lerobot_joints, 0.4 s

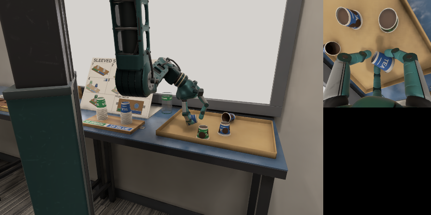R joints -55 -4 102 -54 -85 -103, 357 169 53, 25 -11 -96, -88 39 -27, 40, tips 0 -25 151, 25 15 151, -26 15 151. Torso joints 745. Base. Camera -27 -532 356, 31 90 -31, 94 -33 -1
{"j1.pos": -54.7, "j2.pos": -4.4, "j3.pos": 101.8, "j4.pos": -54.5, "j5.pos": -85.0, "j6.pos": -102.5, "grip.pos": 27, "thumb_x.pos": 0.0, "thumb_y.pos": -24.9, "thumb_z.pos": 150.7, "index_x.pos": 25.4, "index_y.pos": 14.7, "index_z.pos": 151.5, "middle_x.pos": -26.2, "middle_y.pos": 15.2, "middle_z.pos": 151.5, "t1.pos": 745.1, "forward.pos": 0.0, "left.pos": 0.0, "turn_left.pos": 0.0}

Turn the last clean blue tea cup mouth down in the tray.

{"j1.pos": -68.7, "j2.pos": -7.5, "j3.pos": 96.6, "j4.pos": -72.3, "j5.pos": -88.4, "j6.pos": -89.8, "grip.pos": 16, "thumb_x.pos": 0.0, "thumb_y.pos": -24.9, "thumb_z.pos": 150.2, "index_x.pos": 21.4, "index_y.pos": 11.8, "index_z.pos": 150.5, "middle_x.pos": -22.1, "middle_y.pos": 12.2, "middle_z.pos": 150.5, "t1.pos": 745.1, "forward.pos": 0.2, "left.pos": -0.1, "turn_left.pos": 0.0}
